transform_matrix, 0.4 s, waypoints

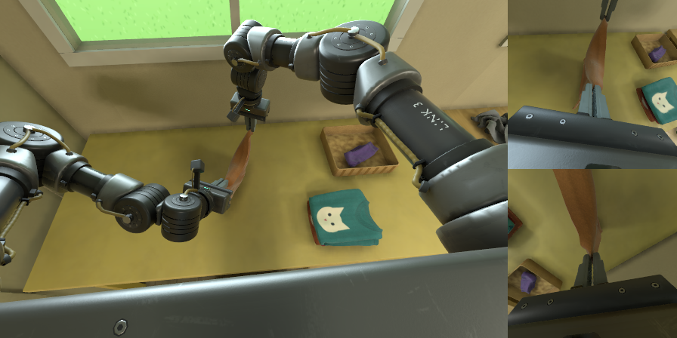R 635 -49 1061, 8 -2 -100, 43 90 2, 5. L 426 52 1060, 69 -32 -65, -42 -91 0, 4. Base. Head -6 57. Camera 120 -7 1604, 54 -5 -84, -10 -100 0
right matrix: -0.901 0.428 0.077 0.635 0.428 0.904 -0.018 -0.049 -0.077 0.017 -0.997 1.061; gripper: 0.005
left matrix: 0.589 -0.424 0.688 0.426 -0.274 -0.906 -0.324 0.052 0.760 0.002 -0.650 1.060; gripper: 0.004
base: 0.000 0.000 0.000
head: -0.100 1.001

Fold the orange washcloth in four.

right matrix: -0.784 0.621 -0.017 0.591 0.621 0.784 0.015 -0.077 0.023 0.002 -1.000 1.083; gripper: 0.007
left matrix: 0.518 -0.622 0.588 0.408 -0.408 -0.783 -0.469 0.070 0.752 0.003 -0.659 1.085; gripper: 0.000
head: -0.098 1.000
